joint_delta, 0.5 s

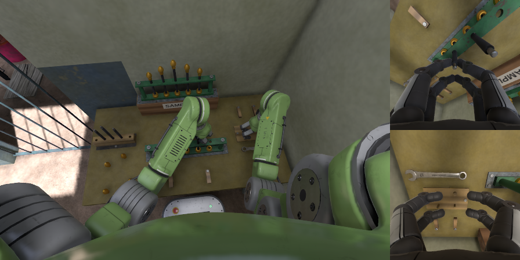R joints 20 -11 24 91 131 133 19, 407 -320 117, -1 0 -100, -3 100 0, 41, tips 19 -28 131, 18 29 131, -18 28 131, -18 -28 131. L joints -39 -18 54 70 140 121 42, 404 -68 173, 10 -11 -99, 71 71 0, 5, tips 18 9 147, 18 -11 147, -18 -5 145, -18 5 145. Torso joints 838. Base. Camera 94 -8 883, 43 -5 -90, -11 -99 0

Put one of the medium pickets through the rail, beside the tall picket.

R500500500500500500500499t500500500i500500500m500500500r500500500 L500502493500505490505495t500501500i500499500m500499500r500501500 B500500500
